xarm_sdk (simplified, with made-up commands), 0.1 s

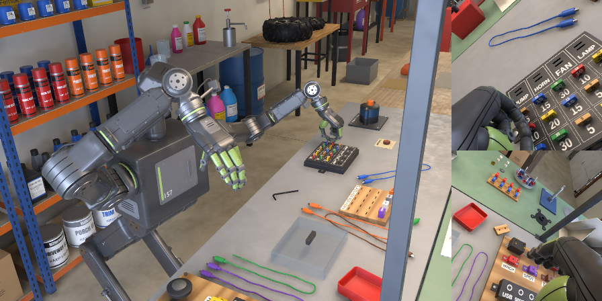R 420 -143 1185, 0 0 -100, 100 0 0, 96, tips 15 -12 123, 21 106 124, 4 106 125, -13 107 122, -28 104 102. L 248 687 902, -8 -2 -100, -99 -15 8, 0, tips 17 -38 106, 20 -51 107, 7 -44 67, -10 -41 59, -21 -40 54. Base. Camera 1030 -797 1676, -61 67 -44, 76 65 -5
right.set_servo_cartesian([419.8, -142.5, 1185.0, 180.0, 0.1, 89.9])
right.set_gripper_position(850)
right.move_thumb(15.0, -12.0, 123.1)
right.move_index(21.1, 105.6, 124.2)
right.move_middle(4.0, 106.3, 125.3)
right.move_ring(-12.5, 106.7, 121.6)
right.move_little(-28.1, 104.4, 102.2)
left.set_servo_cartesian([247.9, 686.6, 902.1, 175.5, -0.5, -81.1])
left.set_gripper_position(0)
left.move_thumb(17.1, -38.2, 105.7)
left.move_index(19.9, -50.5, 106.9)
left.move_middle(6.5, -44.2, 67.2)
left.move_ring(-9.8, -41.3, 59.4)
left.move_little(-21.3, -40.2, 53.8)
base.move(0.0, 0.0, 0.0)

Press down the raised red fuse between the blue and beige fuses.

right.set_servo_cartesian([419.6, -142.4, 1184.8, 180.0, 0.1, 89.9])
right.move_thumb(14.9, -12.0, 123.1)
left.set_servo_cartesian([246.4, 689.1, 891.2, 175.2, -0.9, -81.1])
left.move_thumb(17.2, -39.1, 105.3)
left.move_index(20.1, -49.5, 106.4)
left.move_middle(6.5, -44.2, 67.4)
left.move_ring(-9.9, -41.2, 59.5)
left.move_little(-21.5, -40.6, 54.9)
base.move(0.0, -0.1, 0.0)
